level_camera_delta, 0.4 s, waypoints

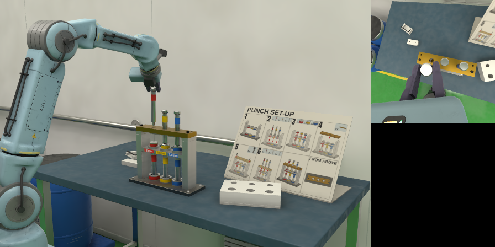R -101 140 1427, 15 72 68, 97 1 -23, 24. Base. Camera 497, 0 18 98, 100 0 0

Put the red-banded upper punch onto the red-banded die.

R496508537500495500476 B500500500
